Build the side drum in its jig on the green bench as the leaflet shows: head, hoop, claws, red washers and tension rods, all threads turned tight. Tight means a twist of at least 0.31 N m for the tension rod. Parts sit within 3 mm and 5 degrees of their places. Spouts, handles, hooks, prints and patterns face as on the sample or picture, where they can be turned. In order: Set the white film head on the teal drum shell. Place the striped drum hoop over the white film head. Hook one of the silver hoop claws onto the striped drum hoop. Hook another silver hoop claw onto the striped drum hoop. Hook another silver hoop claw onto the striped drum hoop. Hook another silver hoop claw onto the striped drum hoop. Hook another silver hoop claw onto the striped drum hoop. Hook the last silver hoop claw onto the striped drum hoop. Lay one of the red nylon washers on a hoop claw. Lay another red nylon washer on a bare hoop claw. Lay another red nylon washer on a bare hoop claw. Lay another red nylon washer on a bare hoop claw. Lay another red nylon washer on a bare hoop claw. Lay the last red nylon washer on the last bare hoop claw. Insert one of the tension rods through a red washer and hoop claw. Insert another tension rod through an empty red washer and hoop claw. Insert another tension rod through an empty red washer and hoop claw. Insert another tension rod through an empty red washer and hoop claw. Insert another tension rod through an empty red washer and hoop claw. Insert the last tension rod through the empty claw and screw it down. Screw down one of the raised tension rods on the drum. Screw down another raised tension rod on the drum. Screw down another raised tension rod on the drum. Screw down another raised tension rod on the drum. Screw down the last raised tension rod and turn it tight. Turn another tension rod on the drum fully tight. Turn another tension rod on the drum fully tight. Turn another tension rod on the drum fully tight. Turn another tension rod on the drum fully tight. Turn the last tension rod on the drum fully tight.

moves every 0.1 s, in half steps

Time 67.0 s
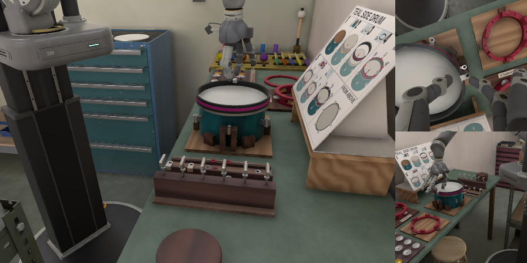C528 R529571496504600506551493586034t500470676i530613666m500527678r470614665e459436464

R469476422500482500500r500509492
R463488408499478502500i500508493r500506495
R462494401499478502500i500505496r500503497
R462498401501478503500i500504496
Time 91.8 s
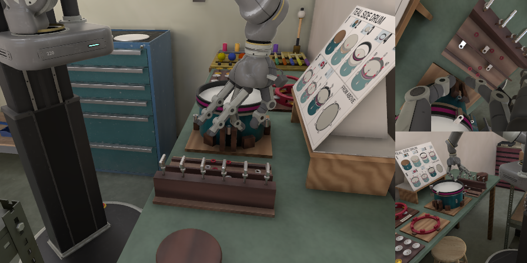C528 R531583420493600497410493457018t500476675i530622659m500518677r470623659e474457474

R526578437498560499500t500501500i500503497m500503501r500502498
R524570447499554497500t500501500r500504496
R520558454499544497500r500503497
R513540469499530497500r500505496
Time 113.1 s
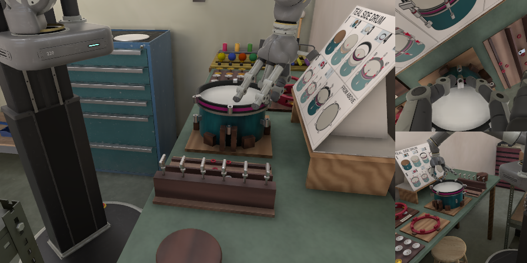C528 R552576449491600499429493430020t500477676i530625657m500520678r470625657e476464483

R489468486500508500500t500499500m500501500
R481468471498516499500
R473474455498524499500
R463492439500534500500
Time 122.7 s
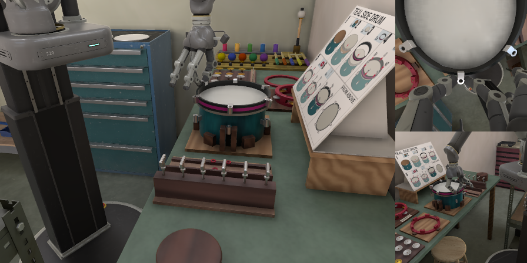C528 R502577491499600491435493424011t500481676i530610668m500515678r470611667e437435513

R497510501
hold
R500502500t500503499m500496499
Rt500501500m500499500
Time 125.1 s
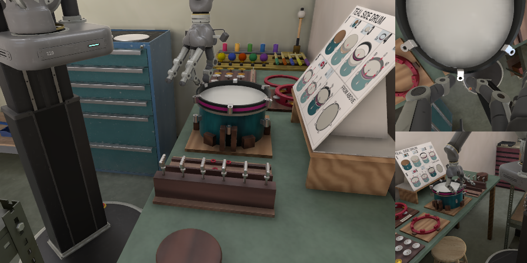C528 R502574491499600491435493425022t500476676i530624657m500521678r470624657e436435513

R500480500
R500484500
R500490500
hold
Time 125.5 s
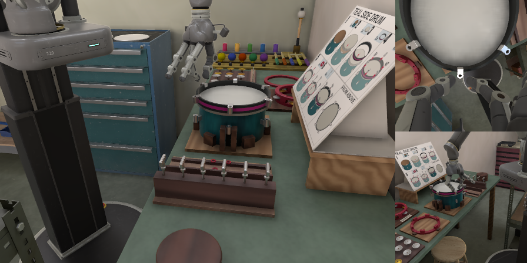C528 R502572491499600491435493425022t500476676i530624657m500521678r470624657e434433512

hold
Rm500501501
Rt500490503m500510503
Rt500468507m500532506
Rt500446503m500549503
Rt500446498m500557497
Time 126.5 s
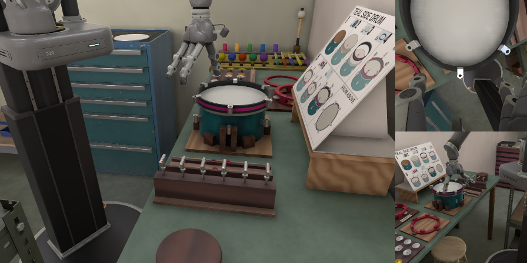C528 R502572491499600491435493425152t500410677i530624657m500589678r470624657e434433512

Rt500502499m500497500
R501498498t500511499m500488500
R501496494500502500500
R503492486500506500500t500510499m500490499
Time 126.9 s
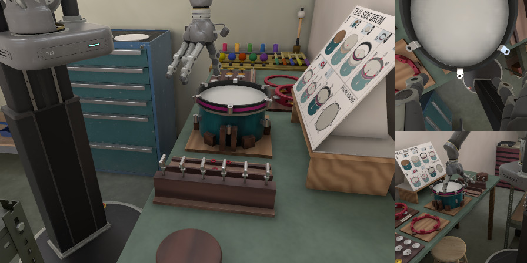C528 R502571491499600491434493425138t500418676i530624657m500579679r470624657e434433512

R503488481501508498500t500508499m500490499
R505486476503508499500t500508500m500489500
R508486470502510501500t500507500m500488500
R509488469500512500500t500507500m500488500e508502497
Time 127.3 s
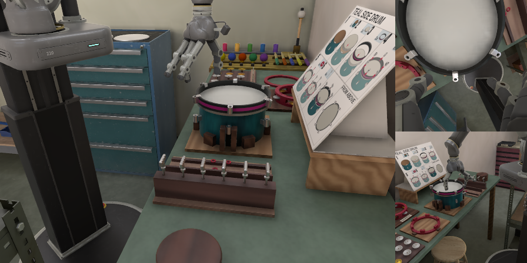C528 R503569486499600492430494429119t500426676i530624657m500568678r470624657e435431509

R509492469500512500500t500507500m500488500e508504497
R506496470500512500500t500508500m500488500
R508498466500512500500t500508500m500488500
R508500466502512501500t500509500m500488495
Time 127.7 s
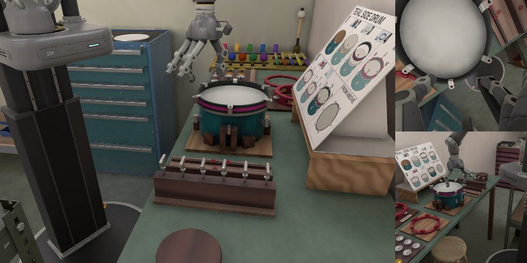C528 R505567478498600493423494437094t500435676i530624657m500552678r470624657e437432508

R507500468502512501500t500509500m500488490
R507500468500512500500t500510500m500487483
R508500466500512500500t500510500m500489487
R508500466501512498500t500510499m500489492
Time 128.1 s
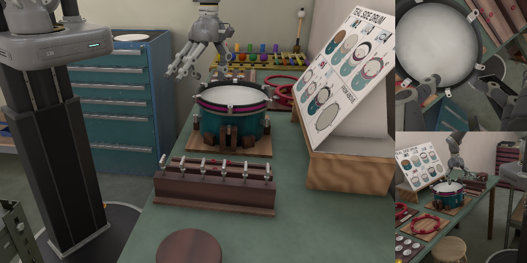C528 R506567471497600494417494444066t500445676i530624657m500534662r470624657e441433506

R508500466501512498500t500511493m500490498
R507500468500512500500t500512488m500487500
R507500468500512500500t500512484m500495500
R507500468502512501500t500512487m500495499
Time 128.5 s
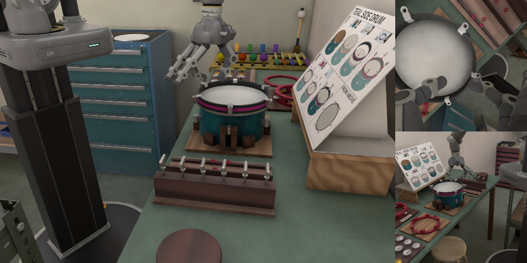C528 R508567465497600494413495451041t500458668i530624657m500523661r470624657e444434503

R508500466502512501500t500509493m500497500
R508500466501512498500t500507497m500497500
R507500468501512498500t500505500
R507498468500514500500t500505501
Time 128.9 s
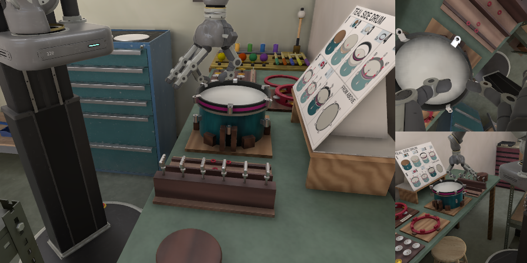C528 R510568456497600496408496461026t500470657i530624657m500519660r470624657e448436500

R507500468500514500500t500506501
R508500466500512500500t500506500
R508500466501512498500t500505500
R507500468501512498500t500501499i500499501m500498499
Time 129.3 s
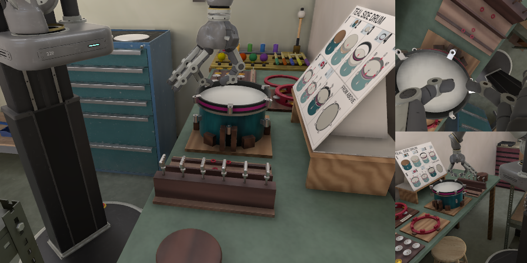C528 R512567449497600497405496470020t500476658i530624657m500519660r470624657e451437497

R506500470500510500500t500502499i500494505m500495498r500496503
R507500468500512500500t500500499i500501500m500499500r500500499
R509500469501512498500t500502499i500498502m500498499r500498502
R507500468503512499500t500502500i500503497m500503501r500503498
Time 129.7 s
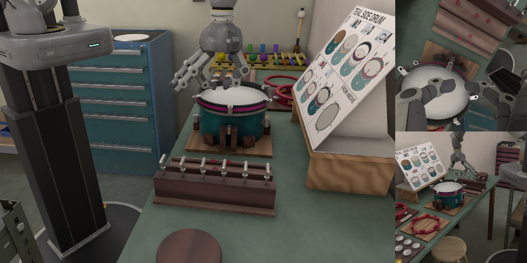C528 R514568442497600497402496479016t500477657i530623659m500516659r470623658e455439494

R505500467502512501500
R508502466500512500500t500501501
R509506469501512498500
R505512471501510498500
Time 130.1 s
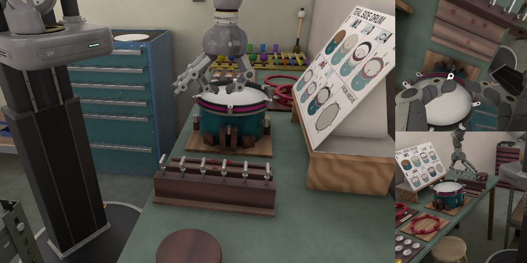C528 R515568435497600499401496487017t500479658i530624657m500519660r470625657e459442490

R506520474500508500500
R506526478500508500500
R504534482500508500500
R503538484499506497500
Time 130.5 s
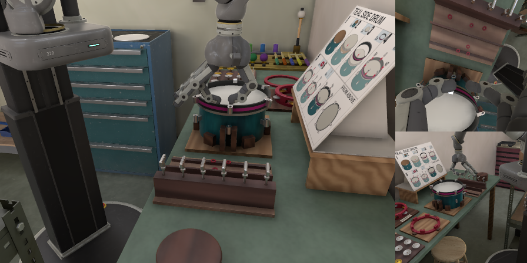C528 R516574430496600500400496495017t500479658i530624657m500519660r470625657e464446487

R503538486499506497500
R502538487500506500500
R503540486500504500500
R503540484501504498500
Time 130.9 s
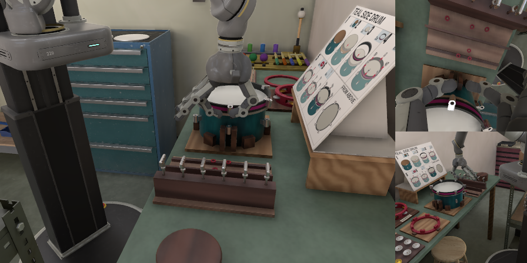C528 R517583426497600499400497499017t500479658i530624657m500519660r470625657e469452485

R503540486501506498500
R503538486500506500500
R504538487500506500500
R503540486
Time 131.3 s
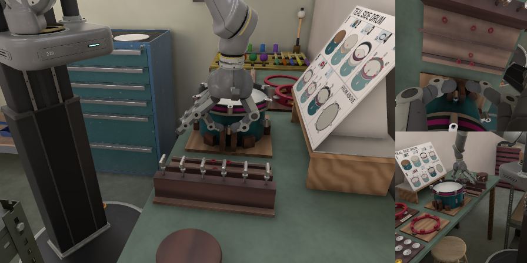C528 R518592423497600500400497503017t500479658i530624657m500519660r470625657e473459482

R503538486501504498500
R503538486501506498500
R503538486500506500500
R502534487498504499500
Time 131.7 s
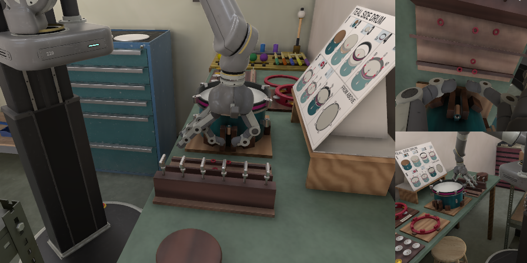C528 R518600421497600501400497507017t500479658i530624657m500519660r470625657e477465478

R503526490499504497500
R501516494
R500510496500502500500
hold
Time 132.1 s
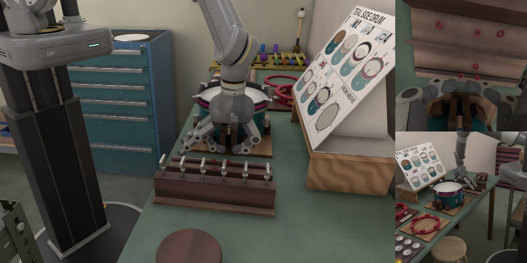C528 R519605419498600500400498509017t500479658i530624657m500519660r470625657e479468477

R500502500
hold
hold
R500504500
R498508499
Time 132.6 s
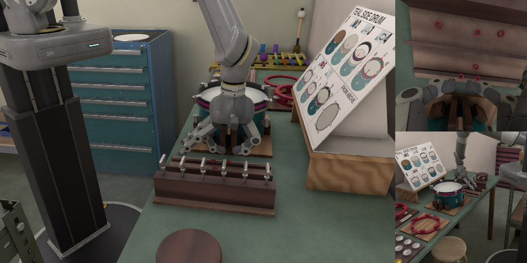C528 R519606419498600500400498510017t500479658i530624657m500519660r470625657e479469477

R498514499
R498520499
R500524500
R500524500
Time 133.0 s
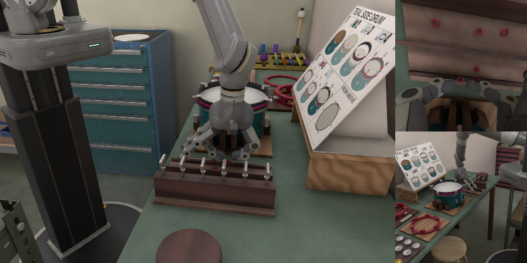C528 R519610418498600500400498510017t500479658i530624657m500519660r470625657e480472476

R500518500
R500510500
hold
hold
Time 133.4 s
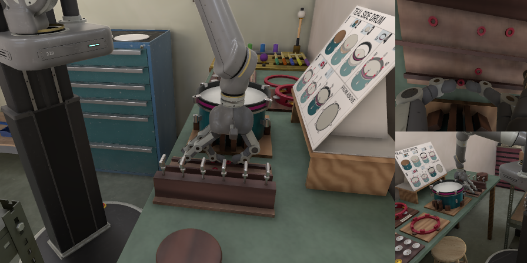C528 R519613418498600500400498510017t500479658i530624657m500519660r470625657e481473475

Rt500504500m500496500
Rt500505500m500495500
hold
Rt500504500m500495500
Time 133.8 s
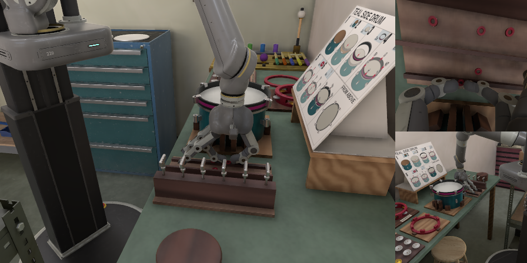C528 R519613418498600500400498510009t500483658i530624657m500515660r470625657e481473475

Rt500503500m500495500
Rt500499500m500499499
Rt500501498i500497503m500496497r500498502
Ri500494505r500493506
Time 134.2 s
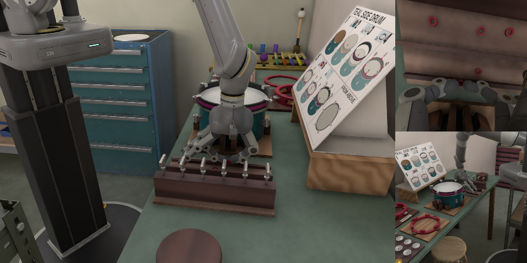C528 R519613418498600500400498510007t500483658i530624657m500514660r470624658e481473475

Rt500503499i500492506m500495498r500491508
Ri500492506r500491507
Ri500492506r500493505
Ri500493505r500496503
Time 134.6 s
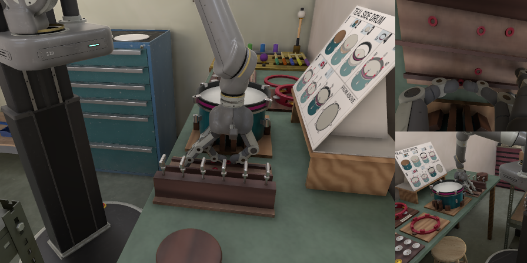C528 R519613418498600500400498510007t500483658i530613665m500514660r470610669e481473475

Ri500493505m500495497
Ri500492505
hold
R500492500i500493504r500501499
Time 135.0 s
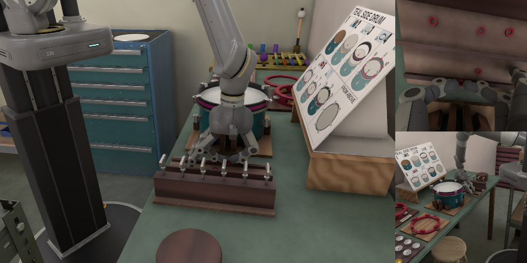C528 R519613418498600500400498510007t500483658i530605671m500514660r470610669e481473475

R500484500
R500472500i500496503
R498464499
R498468499
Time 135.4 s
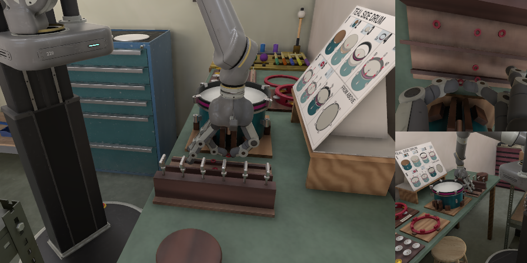C528 R519606418498600500400498510007t500483658i530601674m500513660r470607671e479469476

R500478500
R500490500
hold
hold
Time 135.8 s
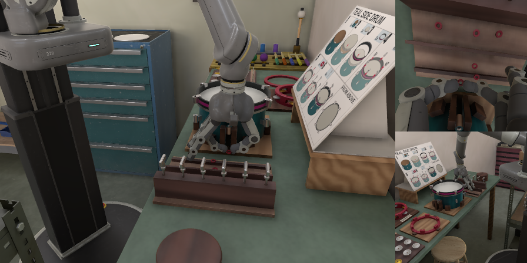C528 R519604418498600500400498510007t500483658i530600674m500513660r470607671e478467477

R503488504
R505476509500498500500
R509458518500496500500
R514440522501494503500
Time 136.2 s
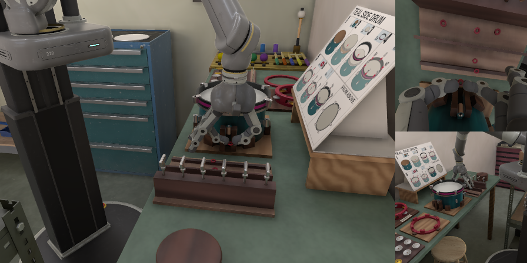C528 R520597421498600500400497508007t500483658i530600674m500513660r470606671e477464479

R519420529501492503500
R524410538501490503500e471460537
R528412547500488504500e470466539
R534422557500488504500
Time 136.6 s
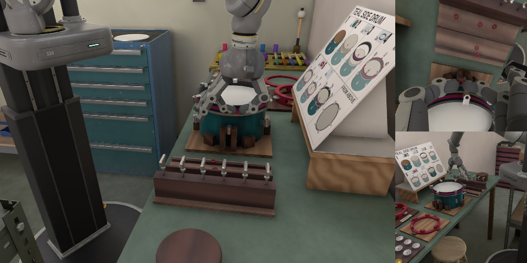C528 R525580429496600500400496501007t500483658i530600674m500513660r470606671e470455486

R541440567500486504500
R545460576500482504500
R553478586499480506500
R557492593501478507500
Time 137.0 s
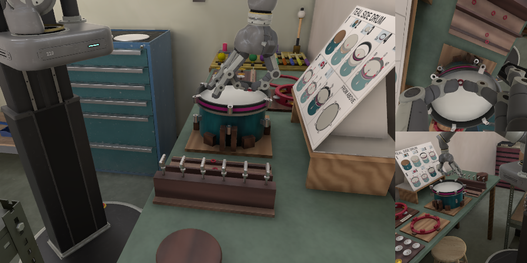C528 R537570448491600499401491486007t500483658i530600674m500513660r470606671e467454493

R558502595501476507500
R558504595500478504500
R556506594500478504500
R553506591500478504500
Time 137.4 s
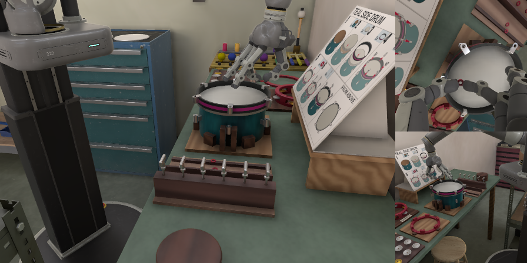C528 R549571470487599496406486468007t500483658i530600674m500513660r470606671e470463498

R547506577499482502500
R537504561499486502500
R524502543501490503500
R515502525502494501500
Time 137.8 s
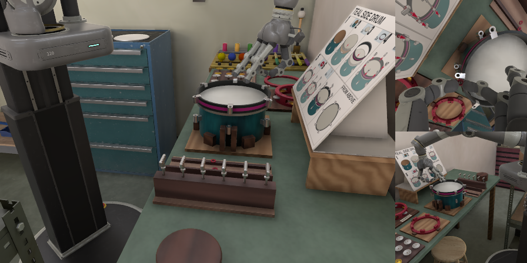C528 R557572482485599494410484459007t500483658i530600674m500513660r470606671e474472499

R506500510
R502498501501500498500
hold
hold
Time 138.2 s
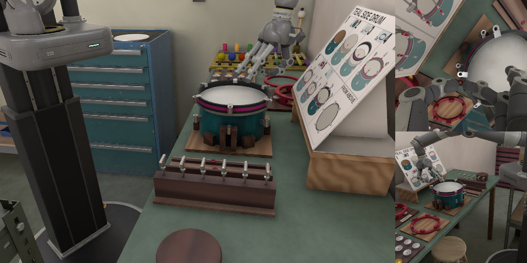C528 R557571483486599494410485459007t500483658i530600674m500513660r470606671e474473499

R500508496
R501516494
R499522493
R497524496
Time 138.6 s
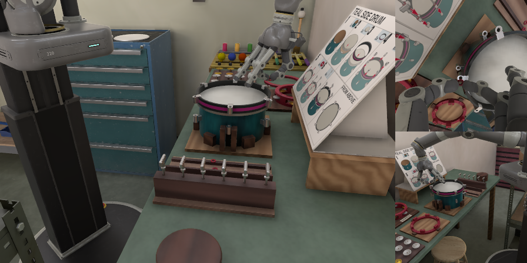C528 R557575481485599494410484459007t500483658i530600674m500513660r470606671e475474499

R496520498
R497514501
R498510499
R498506499
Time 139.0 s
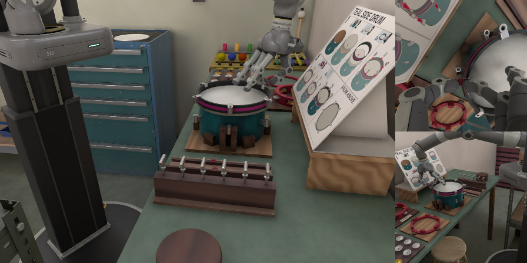C528 R557578481486599495410485459007t500483658i530600674m500513660r470606671e475476499

hold
R500500500m500497499r500503498
Rt500501500m500499500r500501499
Rt500499500m500501500r500501500
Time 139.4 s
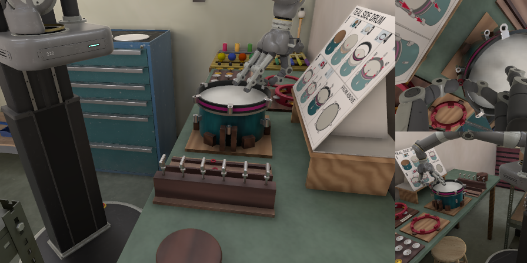C528 R557579481486599495410485459007t500483658i530600674m500514660r470605672e475476499

Rt500497500m500502500
Rt500496500m500504500r500502499
Rt500496500i500510494m500505500r500508494
Ri500515490r500513491
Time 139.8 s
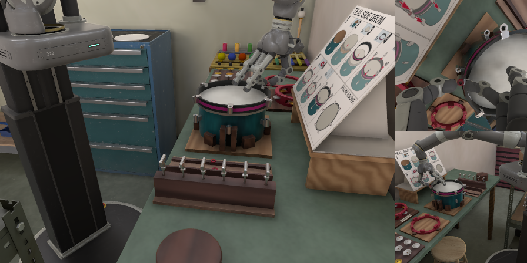C528 R557579481486599495410485459015t500480658i530605671m500518660r470610669e475476499

Ri500518487
Ri500514489r500511491
Ri500510492r500507494
Rr500505495
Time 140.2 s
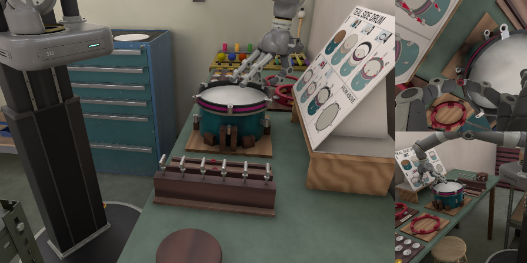C528 R557579481486599494410485459017t500479658i530622659m500519660r470622659e475476499

Ri500503498
Ri500502499
Rr500501499
hold
Rr500501500
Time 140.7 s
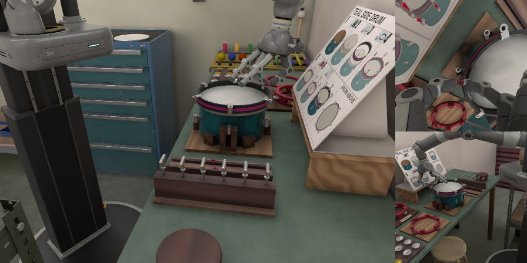C528 R557579481486599495410485459017t500479658i530625657m500519660r470624657e475476499

R500494500
R498488499
R495478491500492500500
R492474480500484500500
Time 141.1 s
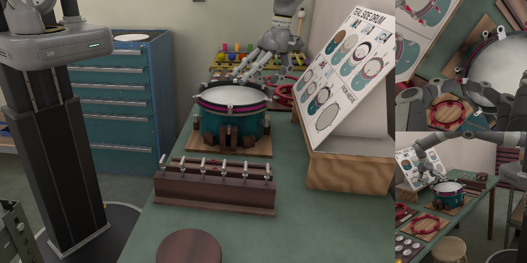C528 R556576481486599494411485457017t500479658i530625657m500519660r470625657e474474499

R485474466503470499500
R476478448504456500500
R470484430505442503500
R466494419505430503500
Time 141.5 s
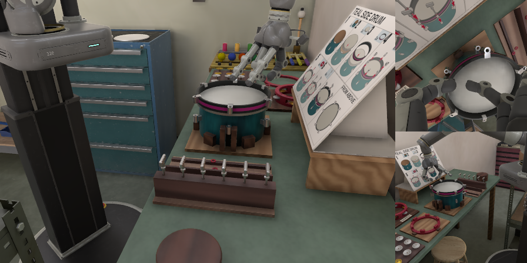C528 R553572472488599493426486435017t500479658i530625657m500519660r470625657e472464495

R464498411505426503500
R462500410505424504500e491456455
R462502410505422504500
R462504410505422504500
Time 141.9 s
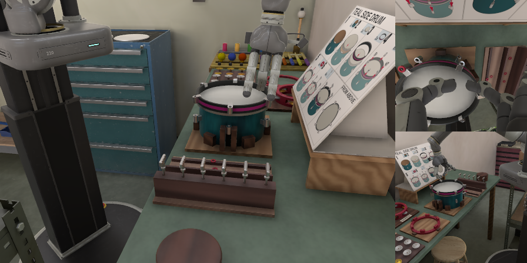C528 R544572450491599490482489402017t500479658i530625657m500519660r470625657e470453484

R464506411502424505500
R463510413502426505500
R463516413501424507500
R462520410501424507500
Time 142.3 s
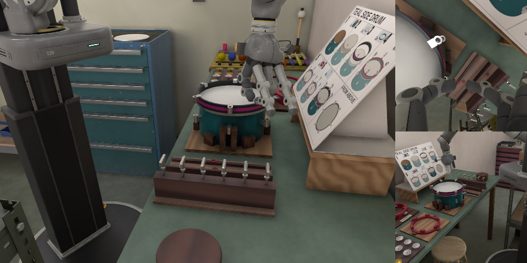C528 R536574430493599487541491409017t500479658i530625657m500519660r470625657e468447470

R462528410499424506500
R463536413499426506500
R466546419499430506500
R469556422498436504500
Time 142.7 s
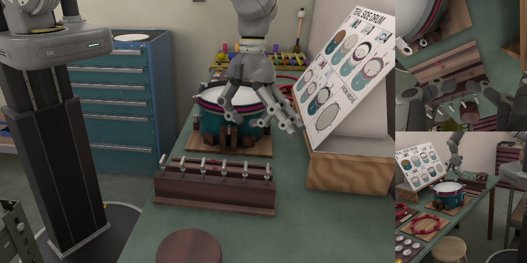C528 R528582410496599484584494447017t500479658i530625657m500519660r470625657e467446455

R469568431496442503500
R474574438496446503500
R491572446497456501500
R508566453497466501500
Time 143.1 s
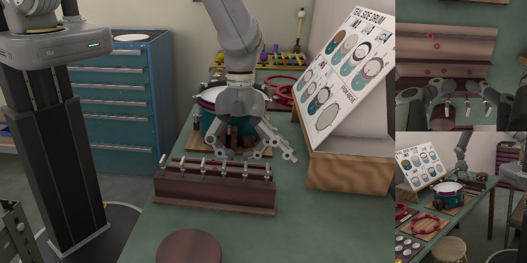C528 R523598396501598482599496485017t500479658i530625657m500519660r470625657e469453441

R519552465497476501500
R528536476498484499500
R525520485498492499500
R520510492
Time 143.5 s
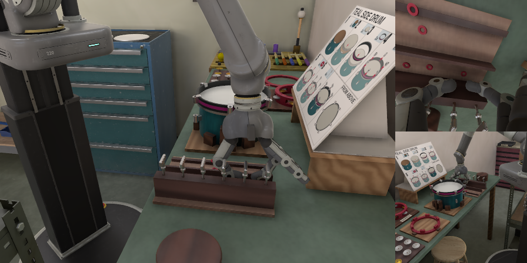C528 R528607390503598481600497499017t500479658i530625657m500519660r470625657e473462435

R513504497
hold
hold
hold
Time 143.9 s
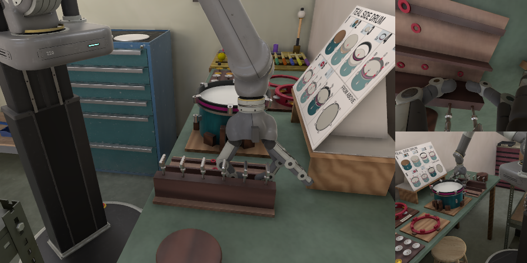C528 R530608390503598480600497499017t500479658i530625657m500519660r470625657e473463435

R500502500
R500508500
R500516500
R500522500
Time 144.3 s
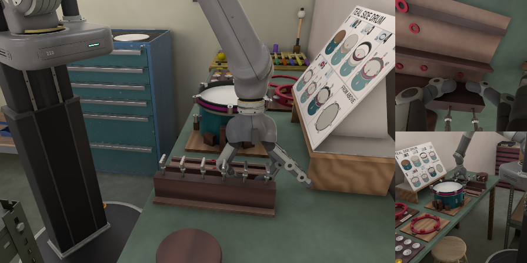C528 R530609390503598480600496499017t500479658i530625657m500519660r470625657e474465435

R500526500
R500524500
R500516500
R500508500
